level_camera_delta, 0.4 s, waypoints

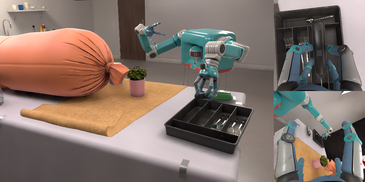R 146 193 1787, 58 7 -81, -77 -25 -58, 126, tips 0 -73 123, 72 0 123, 0 72 123, -72 0 123. L 285 376 959, -28 87 -40, -95 -32 -2, 37, tips 0 26 123, 27 0 123, 0 -24 122, -31 0 122. Camera 516, -1 34 94, 100 3 0

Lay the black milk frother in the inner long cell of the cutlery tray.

R500500500500500500500 L500511486500497500485t500490496i487500496m500511496r509500498
